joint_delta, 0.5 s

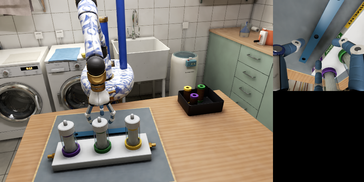R joints 8 28 11 108 -8 44 9, 502 6 964, 1 -1 -100, 100 -3 1, 70, tips 0 -43 147, 37 21 147, -37 21 146. Torso joints 583. Base. Camera 1278 70 1507, -88 11 -47, 13 99 -2

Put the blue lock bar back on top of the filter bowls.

R499522498507495472494499i501500500m500500500 B500500500
